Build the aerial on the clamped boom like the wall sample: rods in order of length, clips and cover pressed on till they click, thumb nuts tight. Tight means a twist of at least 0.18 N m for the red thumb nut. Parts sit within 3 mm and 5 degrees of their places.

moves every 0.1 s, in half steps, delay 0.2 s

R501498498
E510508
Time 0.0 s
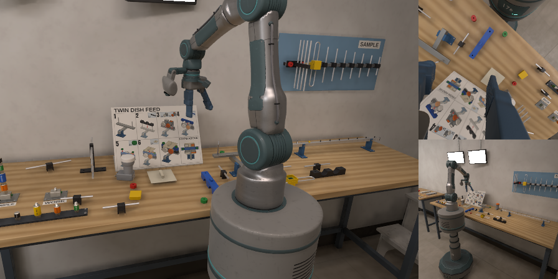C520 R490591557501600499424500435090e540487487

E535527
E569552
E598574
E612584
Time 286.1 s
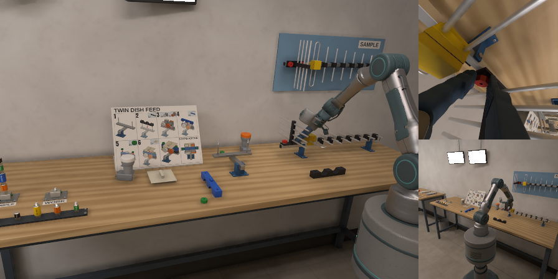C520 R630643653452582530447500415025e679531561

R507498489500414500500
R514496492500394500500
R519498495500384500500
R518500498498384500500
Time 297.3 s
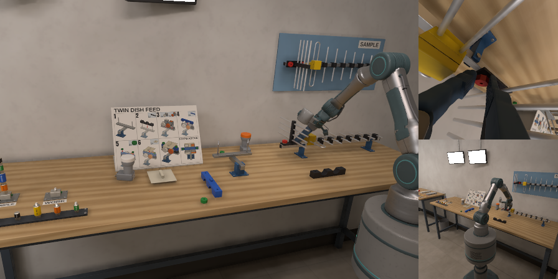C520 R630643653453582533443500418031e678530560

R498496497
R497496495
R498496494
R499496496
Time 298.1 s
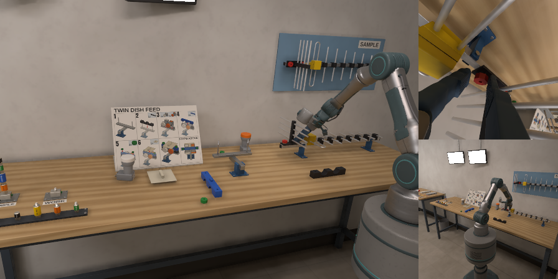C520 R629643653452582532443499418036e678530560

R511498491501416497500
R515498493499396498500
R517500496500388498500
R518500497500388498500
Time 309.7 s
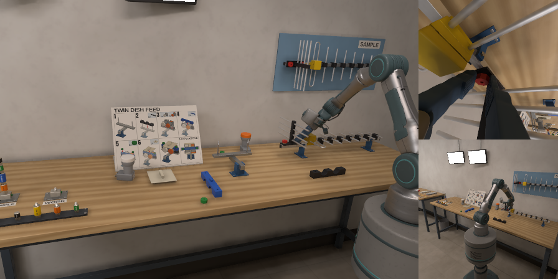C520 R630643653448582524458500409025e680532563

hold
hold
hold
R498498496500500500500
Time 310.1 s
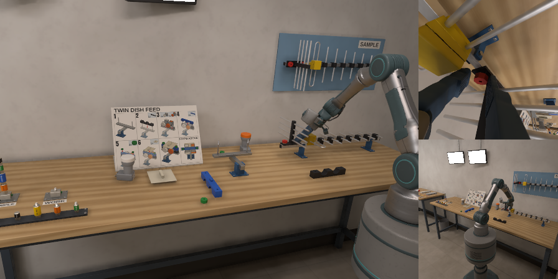C520 R630643652448581525457500410036e680532562

R497498495
hold
R500496496
hold
hold
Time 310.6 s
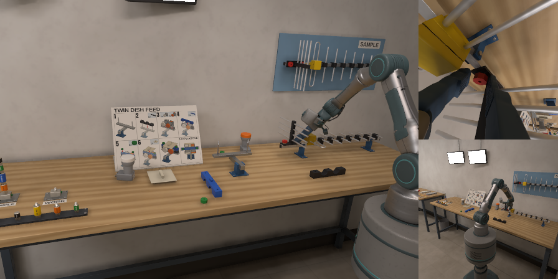C520 R629643652448582525457500410036e680532562

R501474497
R507450492500500500524
R529432477
R550426461500502500500
R557416448498514496500
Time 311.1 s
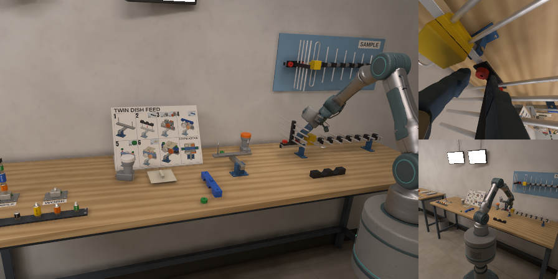C520 R630638652448581525457500410036e681530560

R552410439496526493500
R537414437495542491500
R523426439492556491500
R513436440490560490500
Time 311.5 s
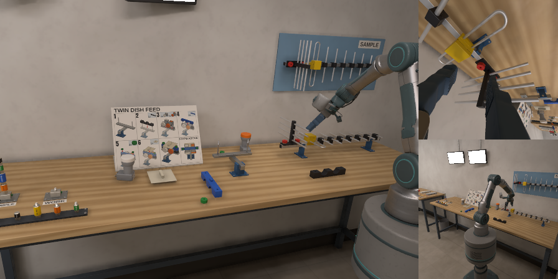C520 R641621641452583529448500415060e686519541

R506444439489556491500
R499452439490550494500
R495464436491544496500
R496486447493532496500
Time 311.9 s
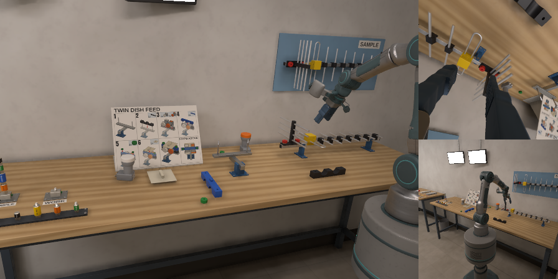C520 R645607629473588540418500443060e688512520

R497508463496518498500
R498514482498508499500
R500504494
hold
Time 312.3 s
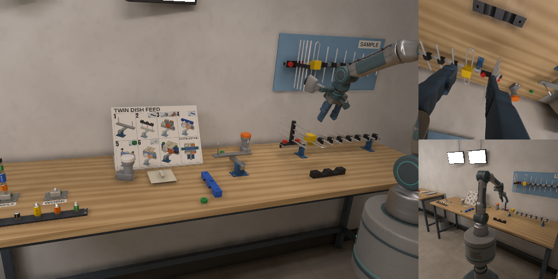C520 R644604618486590541406501465060e690511511

hold
hold
hold
hold
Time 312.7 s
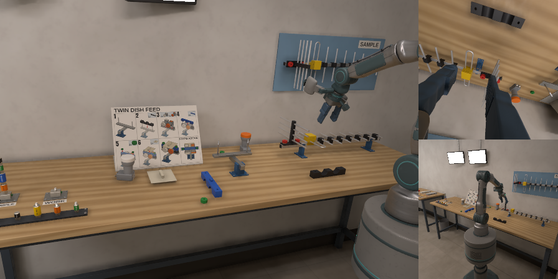C520 R644605617486590541406501466060e690511511

hold
hold
hold
hold
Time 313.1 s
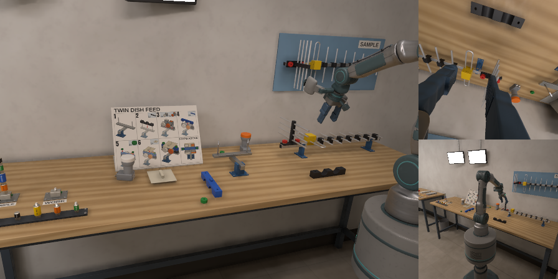C520 R644604617486590540406501466060e690511511

done
